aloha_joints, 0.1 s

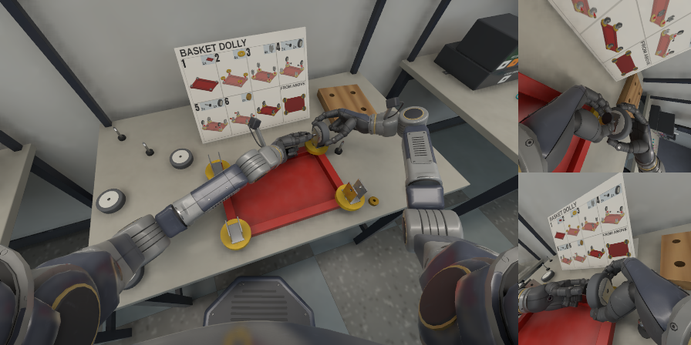R joints 39 48 -34 48 91 -82 -15, 583 -202 88, -28 83 -49, 95 32 0, 69, tips 15 5 124, 24 89 126, 6 89 126, -10 43 56, -22 42 51. L joints 11 33 -65 79 10 -30 151, 566 -147 86, 35 -94 2, -67 -24 71, 18, tips 16 -29 124, 25 -62 126, 6 -63 125, -11 -43 56, -22 -42 51. Torso joints 552. Base. Head 0 57. Camera 104 -1 599, 54 0 -84, 0 -100 0
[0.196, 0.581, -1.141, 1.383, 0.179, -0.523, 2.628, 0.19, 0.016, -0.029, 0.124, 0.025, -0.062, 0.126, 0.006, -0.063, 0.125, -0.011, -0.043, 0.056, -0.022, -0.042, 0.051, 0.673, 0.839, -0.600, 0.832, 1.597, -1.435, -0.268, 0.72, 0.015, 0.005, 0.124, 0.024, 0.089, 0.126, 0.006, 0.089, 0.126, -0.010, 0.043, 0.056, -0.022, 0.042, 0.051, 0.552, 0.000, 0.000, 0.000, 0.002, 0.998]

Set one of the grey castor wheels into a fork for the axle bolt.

[0.136, 0.589, -1.097, 1.350, 0.160, -0.522, 2.644, 0.04, 0.017, -0.043, 0.120, 0.022, -0.051, 0.122, 0.006, -0.057, 0.123, -0.010, -0.043, 0.056, -0.021, -0.041, 0.052, 0.673, 0.839, -0.601, 0.834, 1.597, -1.436, -0.267, 0.56, 0.016, 0.021, 0.124, 0.023, 0.081, 0.126, 0.006, 0.082, 0.125, -0.010, 0.044, 0.055, -0.021, 0.042, 0.051, 0.551, 0.000, 0.000, 0.000, 0.002, 0.997]
